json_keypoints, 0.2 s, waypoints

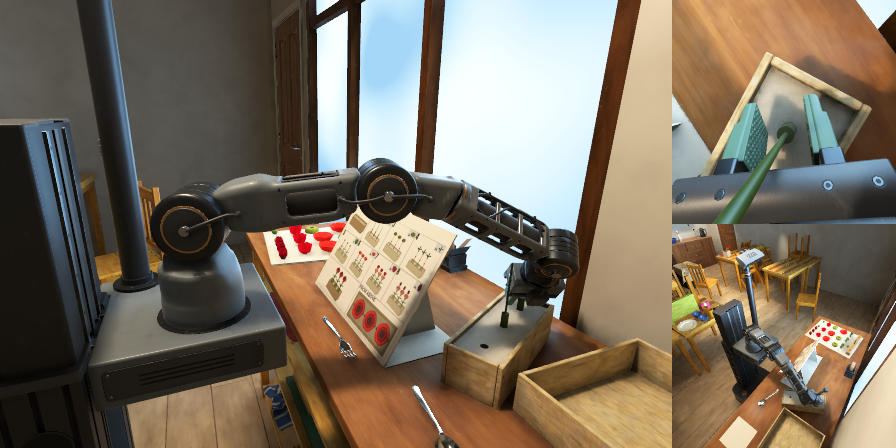R 709 -96 106, 29 57 -77, 89 -46 0, 36. Base. Camera 41 -664 500, 36 89 -28, 93 -38 0
{"arm": {"points": [673.4, -164.7, 197.9, 683.9, -83.4, 106.0, 733.3, -108.8, 105.9]}, "base": [0.0, 0.0, 0.000]}

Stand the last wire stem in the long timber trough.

{"arm": {"points": [673.2, -164.5, 198.2, 683.7, -83.1, 106.3, 733.1, -108.6, 106.3]}}
